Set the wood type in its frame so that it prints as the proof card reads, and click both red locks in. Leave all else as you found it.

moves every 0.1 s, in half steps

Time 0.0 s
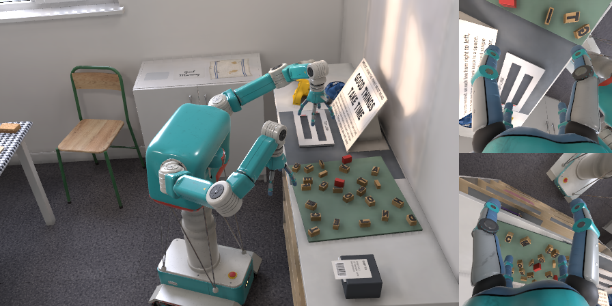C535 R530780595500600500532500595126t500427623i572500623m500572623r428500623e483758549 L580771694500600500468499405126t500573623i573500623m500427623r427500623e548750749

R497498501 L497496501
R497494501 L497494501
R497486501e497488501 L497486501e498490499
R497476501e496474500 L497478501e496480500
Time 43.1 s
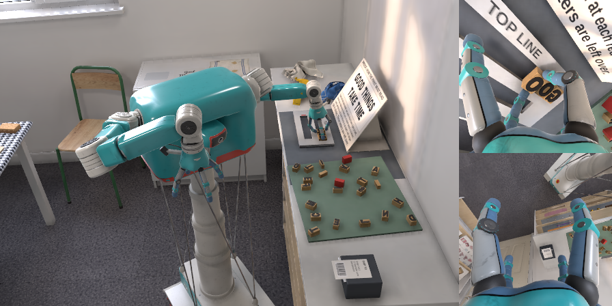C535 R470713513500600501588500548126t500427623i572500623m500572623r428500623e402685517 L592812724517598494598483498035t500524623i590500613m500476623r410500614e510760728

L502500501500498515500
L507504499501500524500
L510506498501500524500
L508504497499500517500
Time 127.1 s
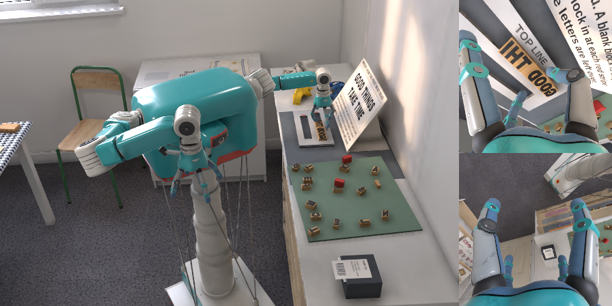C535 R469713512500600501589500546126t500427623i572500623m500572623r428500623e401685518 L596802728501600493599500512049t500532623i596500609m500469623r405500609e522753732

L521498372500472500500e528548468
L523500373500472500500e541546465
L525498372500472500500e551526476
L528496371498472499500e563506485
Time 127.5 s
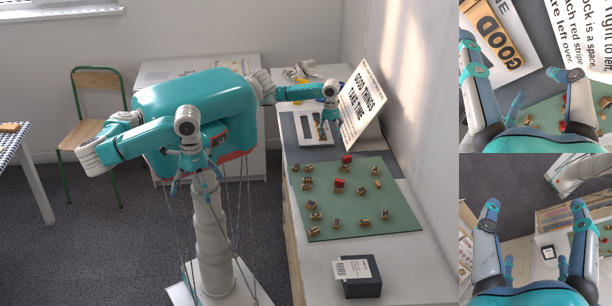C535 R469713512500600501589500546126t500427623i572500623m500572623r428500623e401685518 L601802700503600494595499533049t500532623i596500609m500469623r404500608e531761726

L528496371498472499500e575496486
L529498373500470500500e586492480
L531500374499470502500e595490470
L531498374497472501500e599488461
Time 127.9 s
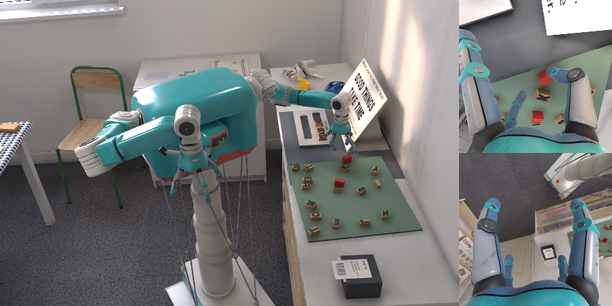C535 R469713512500600501589500546126t500427623i572500623m500572623r428500623e401685518 L607802672504600495585500552049t500532623i596500609m500469623r404500608e549760721

L531498374498472499500e594500441
L531498372500472500500e595500429
L531496372500472500500e588504413
L531496374499472502500e580504407
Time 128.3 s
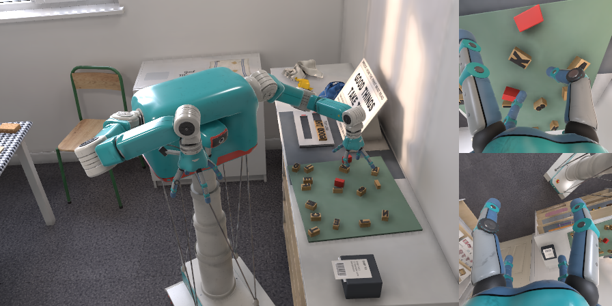C535 R469713512500600501589500546126t500427623i572500623m500572623r428500623e401685518 L614802644505600496572499569049t500532623i596500609m500469623r404500608e570760705

L531498374497472501500e572500400
L533498375498472499500
L531496374500472500500e553500383
L529496373500472500500e545494380
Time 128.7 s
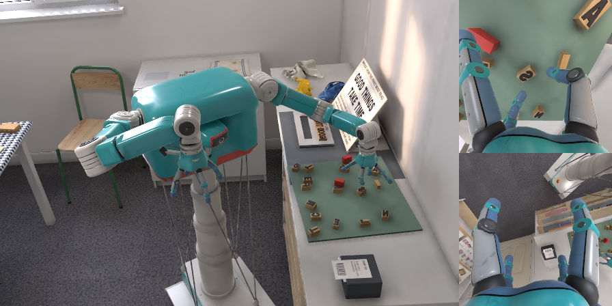C535 R469713512500600501589500546126t500427623i572500623m500572623r428500623e401685518 L621802616504600498556500583049t500532623i596500609m500469623r404500608e584760681

L531496372498472499500
L528498375498474499500
L523506386500476500500
L520512404500480500500
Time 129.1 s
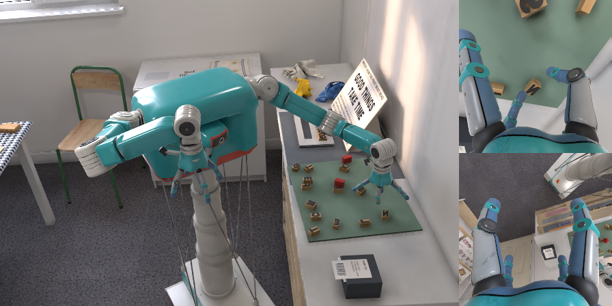C535 R469713512500600501589500546126t500427623i572500623m500572623r428500623e401685518 L627803589505600499537499593049t500532623i596500609m500469623r404500608e589759653

L513516432498486499500
L508516460498492499500
L502508484
hold
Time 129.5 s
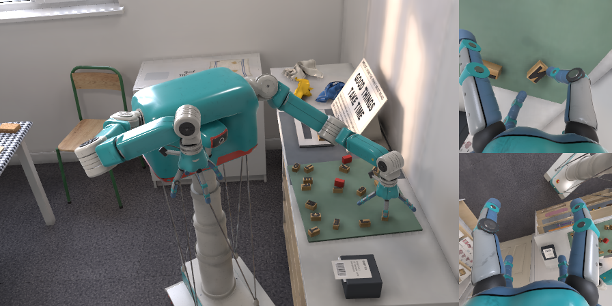C535 R469713512500600501589500546126t500427623i572500623m500572623r428500623e401685518 L629807579504600499531500595049t500532623i596500609m500469623r404500608e588757640

L499496502
hold
hold
hold
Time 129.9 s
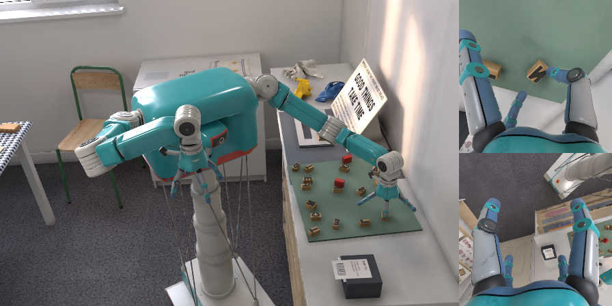C535 R469713512500600501589500546126t500427623i572500623m500572623r428500623e401685518 L629807579505600499531500595049t500532623i596500609m500469623r404500608e588757640

hold
hold
hold
hold
L502506505500498500500
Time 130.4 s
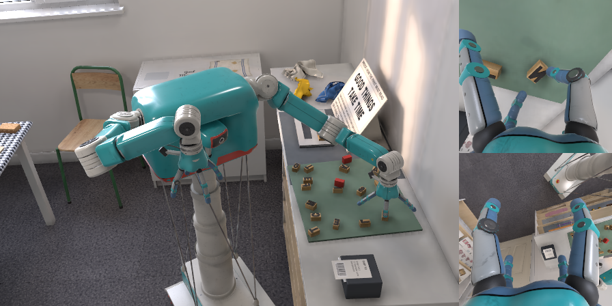C535 R469713512500600501589500546126t500427623i572500623m500572623r428500623e401685518 L630807579505600499531500595049t500532623i596500609m500469623r404500608e588757641

L503518508501496498500
L501524507
L500524504t500496500m500505500
L499518502498500499500
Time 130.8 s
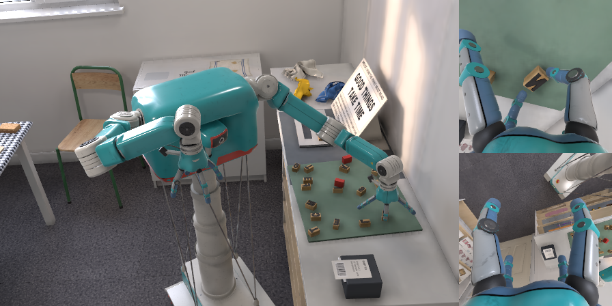C535 R469713512500600501589500546126t500427623i572500623m500572623r428500623e401685518 L630813580505600499529499596046t500530623i596500609m500471623r404500608e587758641

L497510501t500496500m500505500
Lt500496500m500505500
L499498502t500496500m500505500
Lt500496500m500505500
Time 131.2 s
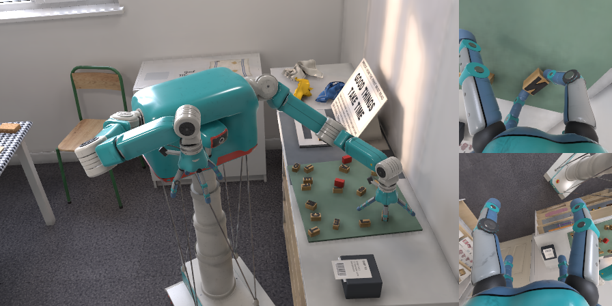C535 R469713512500600501589500546126t500427623i572500623m500572623r428500623e401685518 L630814580506600498529500596036t500525623i596500609m500476624r404500608e586759641

L499494502m500503500
L499486502t500498499m500504498r501500501
L499476502i498500502r502500502
L499464502t500497499m500506498
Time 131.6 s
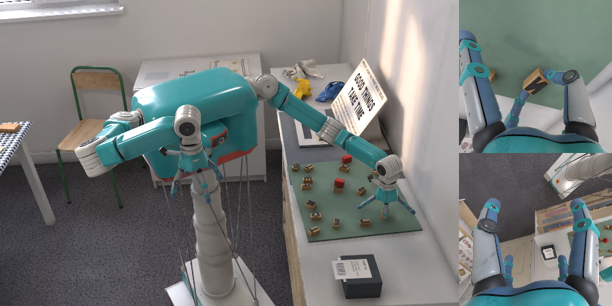C535 R469713512500600501589500546126t500427623i572500623m500572623r428500623e401685518 L630811580506600498529500596035t500525623i595500609m500477623r405500609e587759641

L499460502i497500502m500505499r503500503
L500466500r504500503
L500476500
L499486502i497500502
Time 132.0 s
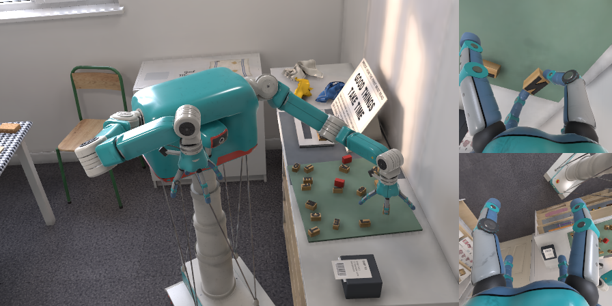C535 R469713512500600501589500546126t500427623i572500623m500572623r428500623e401685518 L630805580506600498529500596035t500525623i592500611m500477624r409500613e588757642

L499492502
hold
hold
L496486516500502500500
L492476534502506501500r501500501e501506533
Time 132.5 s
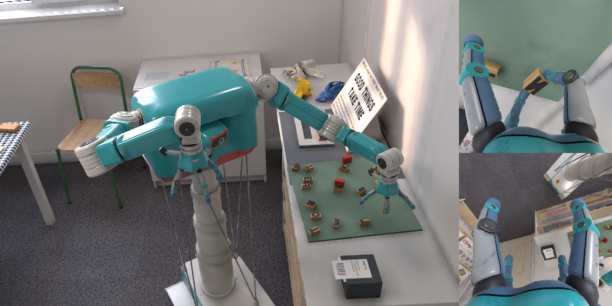C535 R469713512500600501589500546126t500427623i572500623m500572623r428500623e401685518 L630804581505600499530500595035t500525623i590500613m500477624r409500613e589757643

L487476564502512501500
L481482592503518499500
L476488616503524499500
L472494629503528499500
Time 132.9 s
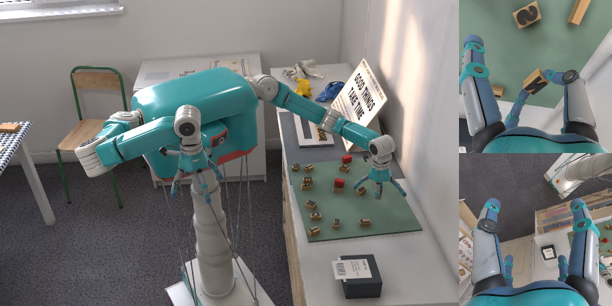C535 R469713512500600501589500546126t500427623i572500623m500572623r428500623e401685518 L626801599506600500542498591035t500525623i590500613m500477624r410500614e589758663

L470496635503528497500e478494636
L471496633503528497500
L471496633503528499500
L473496634503528499500
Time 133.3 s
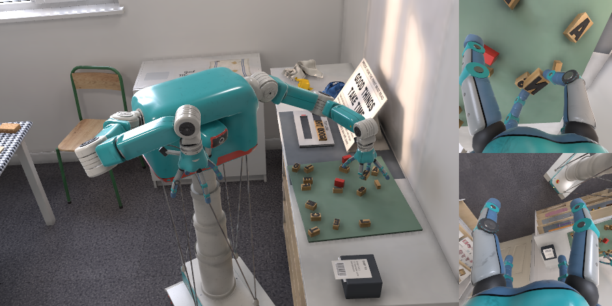C535 R469713512500600501589500546126t500427623i572500623m500572623r428500623e401685518 L620801629508600500561495579035t500525623i590500613m500477624r410500614e583755693

L473496634503528497500e440466618
L470496635503528497500
L470498635505526498500
L472498636505526498500
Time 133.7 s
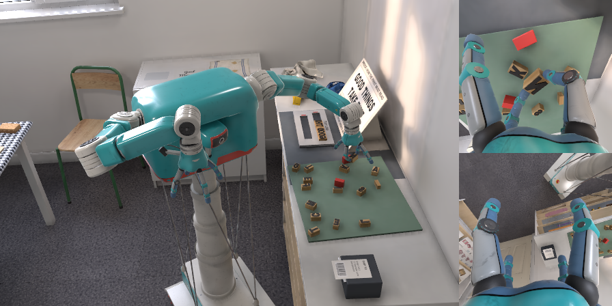C535 R469713512500600501589500546126t500427623i572500623m500572623r428500623e401685518 L613801658511599500576492564035t500525623i590500613m500477624r410500614e567746718

L470498635503528497500
L470496635502528496500e392476568
L471494633502528496500e379512545
L470496635504528495500e376540522
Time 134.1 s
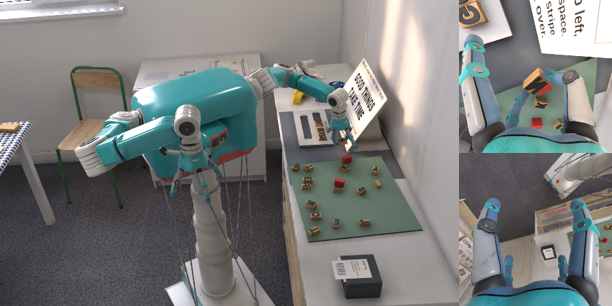C535 R469713512500600501589500546126t500427623i572500623m500572623r428500623e401685518 L607800687513599498588489547035t500525623i590500613m500477624r410500614e543742733

L470498635504528495500e386548504
L470498635503528497500e402546492
L468498634503528497500e421542482
L469500632503530497500e441542475
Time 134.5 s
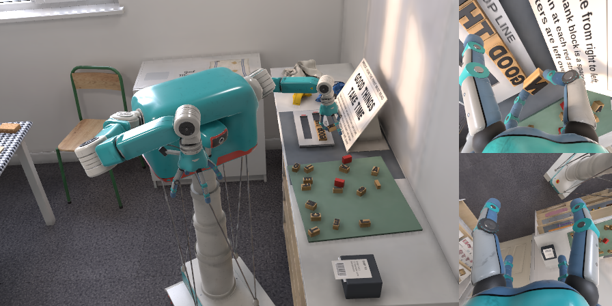C535 R469713512500600501589500546126t500427623i572500623m500572623r428500623e401685518 L601800716516599496595485527035t500525623i590500613m500477624r410500614e521752732

L469506632501530498500e461532479
L470512630501528498500e474508494
L472518618502526496500e490504498
L477522601502524496500
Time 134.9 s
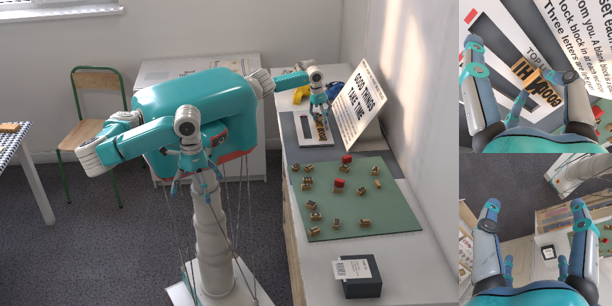C535 R469713512500600501589500546126t500427623i572500623m500572623r428500623e401685518 L595803744518598493598483507035t500525623i590500613m500477624r410500614e515756730

L484520569501516498500e506496502
L490512544503510499500
L497506518
hold
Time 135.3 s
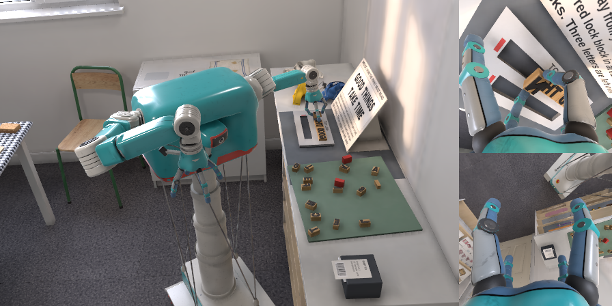C535 R469713512500600501589500546126t500427623i572500623m500572623r428500623e401685518 L593807755518598492598482498035t500525623i590500613m500477624r410500614e516755730

L500496500
hold
hold
hold
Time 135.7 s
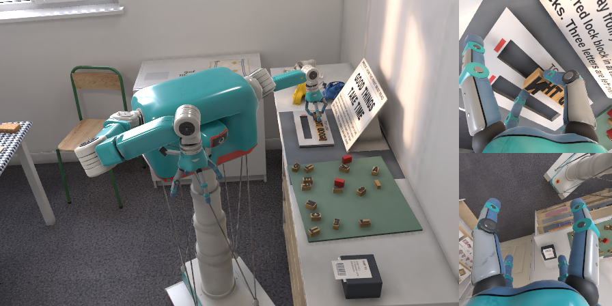C535 R469713512500600501589500546126t500427623i572500623m500572623r428500623e401685518 L593807755518598492598482499035t500525623i590500613m500477624r410500614e516755730

hold
L500498500
hold
hold
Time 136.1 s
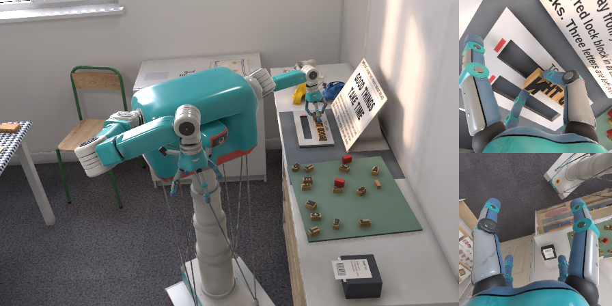C535 R469713512500600501589500546126t500427623i572500623m500572623r428500623e401685518 L593807755518598492598482499035t500525623i590500613m500477624r410500614e516755730

L502508496498502499500
L502518494
L502520496500502500500
L500516500
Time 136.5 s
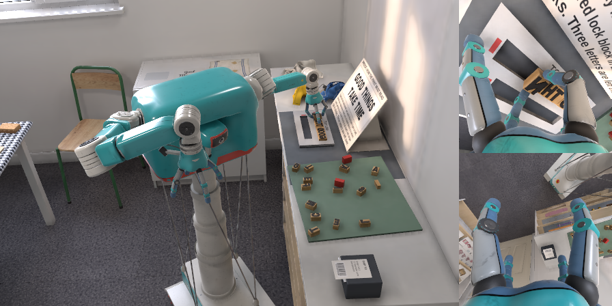C535 R469713512500600501589500546126t500427623i572500623m500572623r428500623e401685518 L593811754518598491598481498035t500525623i590500613m500477624r410500614e516757730

L497510501
L496504500
L494500500499500502500
L494498500500500506500
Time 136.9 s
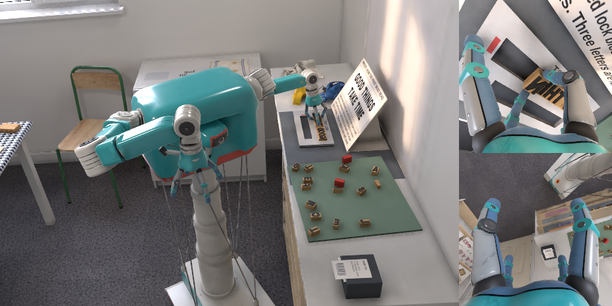C535 R469713512500600501589500546126t500427623i572500623m500572623r428500623e401685518 L592813754518598491598482497035t500526623i590500613m500477624r410500614e516757729

L499502502500500515500
L504504502501500524500
L507506499501500524500
L506504496501500518500
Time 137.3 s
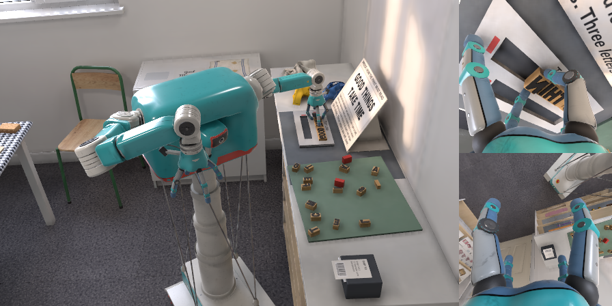C535 R469713512500600501589500546126t500427623i572500623m500572623r428500623e401685518 L593814754504600492600496497035t500526624i590500613m500478623r410500614e524755731

L503500493
L502498490
L501500492
hold
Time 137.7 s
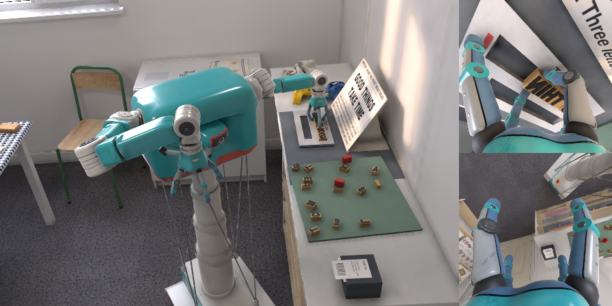C535 R469713512500600501589500546126t500427623i572500623m500572623r428500623e401685518 L593814753500600492600500497035t500526624i590500613m500478623r410500614e525755731

L501500498
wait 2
L500496500t500498499m500501499
Lt500499500m500500501
L500494500t500502500m500499500
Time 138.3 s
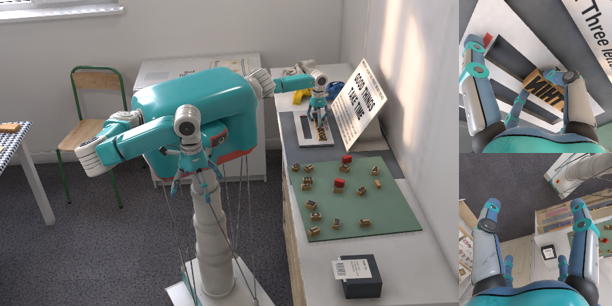C535 R469713512500600501589500546126t500427623i572500623m500572623r428500623e401685518 L593814752500600492600500497036t500526624i590500613m500477624r410500614e525755731

L498490499t500503500m500497500
L500478500t500504500m500496500
L501470498t500506500i502500499m500492500r498500499e498496504
L501474487500506500500t500503500i504500497r496500497
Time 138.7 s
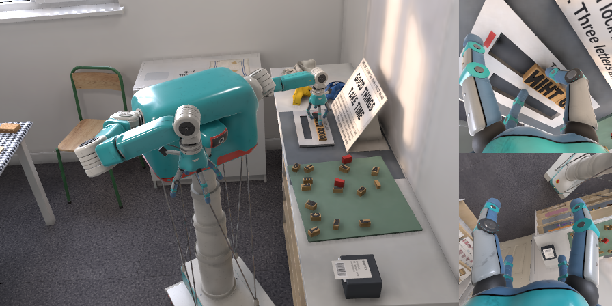C535 R469713512500600501589500546126t500427623i572500623m500572623r428500623e401685518 L594810752500600492600499496046t500531624i591500613m500471624r409500613e525754731

L502484468500514500500i505500496m500496499r495500496
L506486440500526500500
L509482411502538501500i503500498r497500497
L509480385502550501500r497500497e499510493
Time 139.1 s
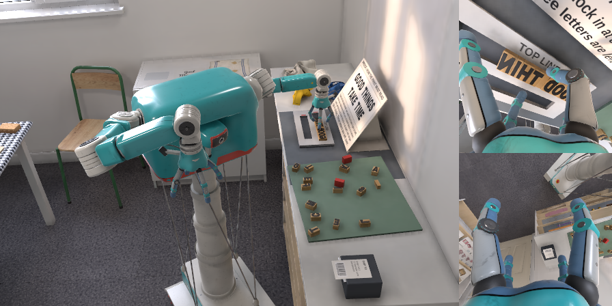C535 R469713512500600501589500546126t500427623i572500623m500572623r428500623e401685518 L595807736498600494596500473049t500532624i596500609m500469623r407500611e523754731

L508478371500556500500i501500499r497500497e508512492
L507478364500560500500e516510494
L502478364501560498500e526508494
L498480365501560498500e536508491
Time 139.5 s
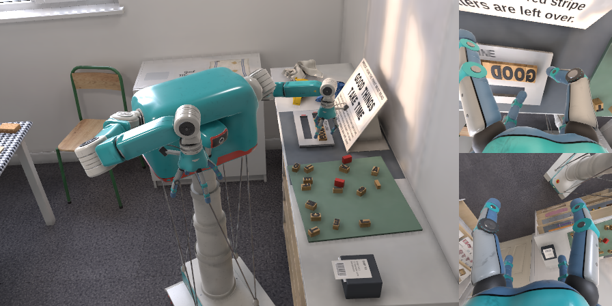C535 R469713512500600501589500546126t500427623i572500623m500572623r428500623e401685518 L595803706497600496575500433049t500532624i596500609m500469623r407500612e526756730

L495482366500560500500e548508488
L491482366500560500500
L484482366500560500500e572486493
L475484366499562497500e583472493
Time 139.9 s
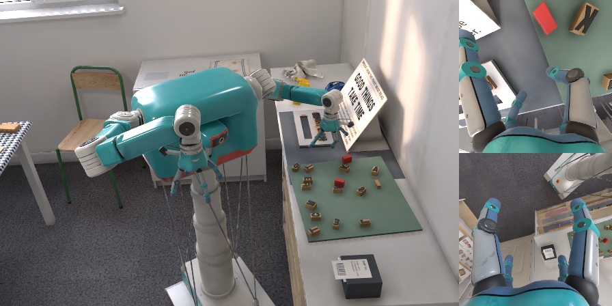C535 R469713512500600501589500546126t500427623i572500623m500572623r428500623e401685518 L592800677497600499536500407049t500532624i596500608m500469623r407500612e539756727

L468486368499562497500e594470483
L461488369498562499500e608466469
L453488372498560499500e609476450
L446490376498560499500e607488430
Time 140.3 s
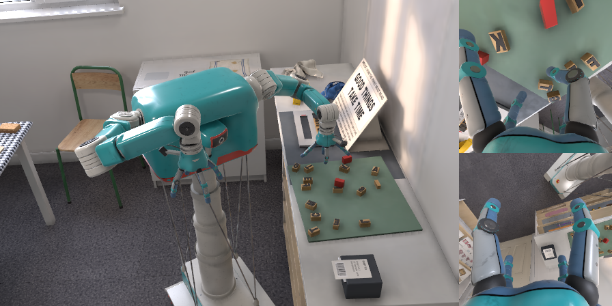C535 R469713512500600501589500546126t500427623i572500623m500572623r428500623e401685518 L582798648498600501490501401049t500532624i596500608m500469623r407500612e562750720

L438490379498560499500e607490410
L429490384498558499500
L422492390496556500500
L424494401496550500500e560522377
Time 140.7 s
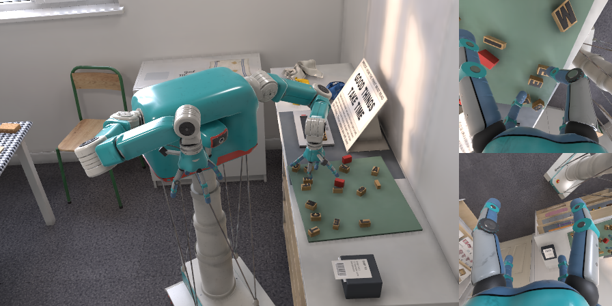C535 R469713512500600501589500546126t500427623i572500623m500572623r428500623e401685518 L567797624500600500448500414049t500532624i596500608m500469623r407500612e582752697

L432494420498544499500e554504386
L451494447498530499500e533502416
L467496469499516502500e515504448
L483496489499508502500e507500477
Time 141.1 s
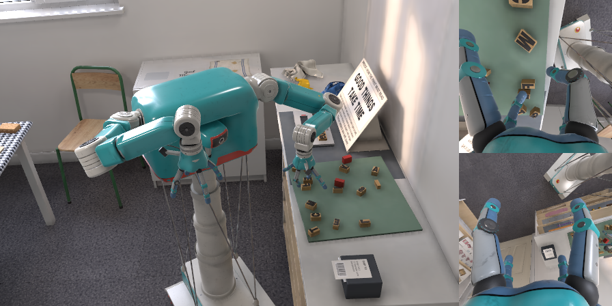C535 R469713512500600501589500546126t500427623i572500623m500572623r428500623e401685518 L557796614500600500433501426049t500532624i596500608m500469623r407500612e590753678

L494496498e502498494
hold
hold
B500500501
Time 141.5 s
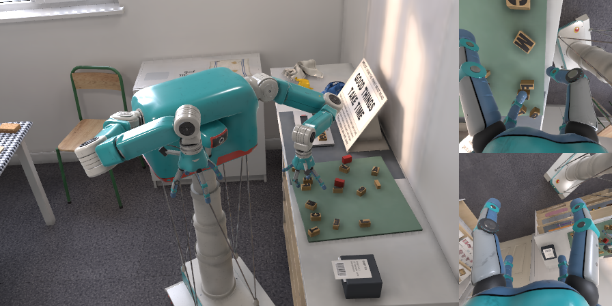C535 R469713512500600501589500546126t500427623i572500623m500572623r428500623e401685518 L557796613500600500432500426049t500532624i596500608m500469623r407500612e590753677

B500500508
B500500521
B500500537
R500496504 L500498504 B500501550
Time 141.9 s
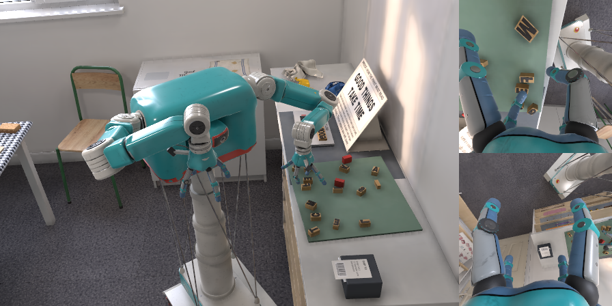C535 R477713513500600501585500552126t500427623i572500623m500572623r428500623e407685515 L557796621500600500438500422049t500532624i596500608m500469623r407500612e587753684

B500503560
R503498499 B500504568
B500506571
L499496502 B500508570
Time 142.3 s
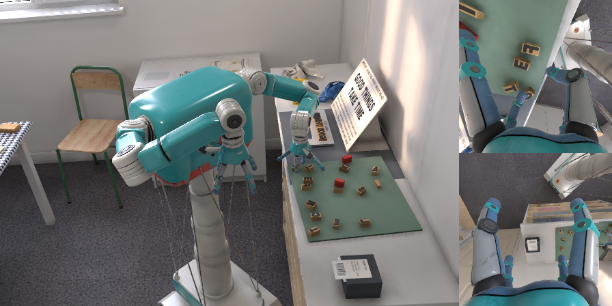C535 R500713518500600501573500569126t500427623i572500623m500572623r428500623e429685506 L556796640500600500455500411049t500532624i596500608m500469623r407500612e573753707

R499496502 B501511565
B501513558
B501515546
B500516533
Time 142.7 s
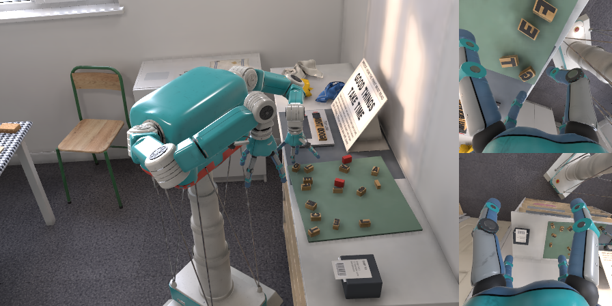C535 R518713525500600501560500580126t500427623i572500623m500572623r428500623e452685502 L553796655500600500471500404049t500532624i596500608m500469623r407500612e557753726

L498498499 B500518518
R496496500
hold
hold
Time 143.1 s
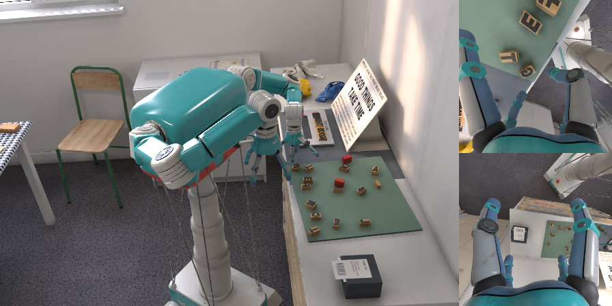C535 R519713526500600501559500581126t500427623i572500623m500572623r428500623e456685501 L553796656500600500473500404049t500532624i596500608m500469623r407500612e553753728

L498496499
hold
hold
hold
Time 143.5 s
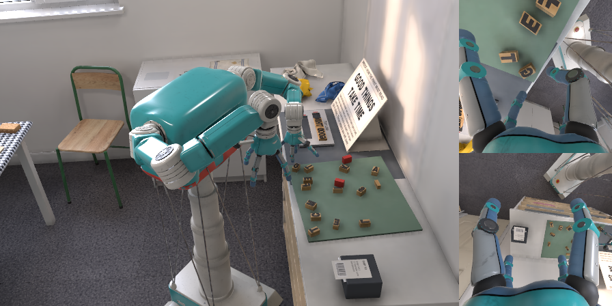C535 R519713526500600501559500581126t500427623i572500623m500572623r428500623e456685501 L553796656500600500473500404049t500532624i596500608m500469623r407500612e554753728

L502508510501500503500 B500500500
L510520517502500505500
L514540519501500507500
L509552519501500507500
